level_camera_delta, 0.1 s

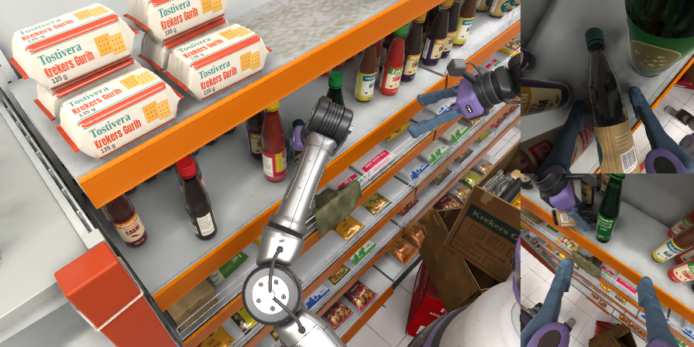R 307 525 643, -69 64 32, 42 0 91, 100. L 58 622 644, -17 85 49, 98 17 5, 67. Camera 1952, -5 73 68, 100 7 0

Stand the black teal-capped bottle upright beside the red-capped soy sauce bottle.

R500500500 L500500500500500500460
